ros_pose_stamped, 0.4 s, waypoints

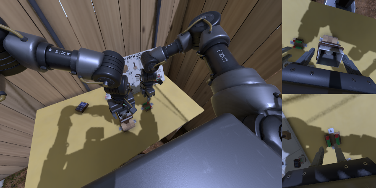R 477 -229 87, 0 0 -100, -100 -10 0, 34. L 380 -48 174, 0 0 -100, -10 100 0, 90. Base. Camera 121 -31 624, 58 -25 -77, -40 -92 0
right_pose: {position: {x: 0.4773, y: -0.2292, z: 0.0869}, orientation: {x: -0.740, y: 0.672, z: 0.001, w: 0.001}}
right_gripper: {position: 0.0337}
left_pose: {position: {x: 0.3799, y: -0.0478, z: 0.1739}, orientation: {x: -0.048, y: 0.999, z: 0.000, w: 0.001}}
left_gripper: {position: 0.0901}
base: {forward: 0.0000, left: 0.0000, turn_left: 0.000}

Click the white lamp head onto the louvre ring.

right_pose: {position: {x: 0.4772, y: -0.2291, z: 0.0870}, orientation: {x: -0.740, y: 0.672, z: 0.001, w: 0.001}}
left_pose: {position: {x: 0.3851, y: -0.0466, z: 0.2818}, orientation: {x: -0.241, y: 0.971, z: -0.007, w: 0.015}}
